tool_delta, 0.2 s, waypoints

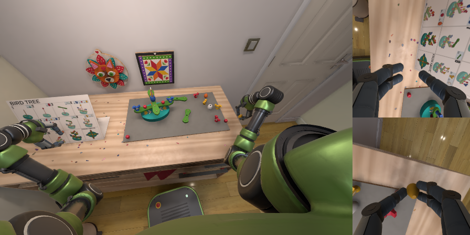R 424 612 477, 2 100 -4, 45 -5 -89, 15, tips 0 -15 145, 12 18 147, -12 17 146. L -560 506 259, -4 97 25, -16 -26 95, 28, tips 0 23 146, 12 -23 147, -12 -23 147. Base. Camera 718, 0 80 60, 100 0 0

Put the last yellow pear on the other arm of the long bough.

R500500500500500500486t500506498i500494498m500496499 L500500500500500500501t500500500i500500500m500500500 B500500432
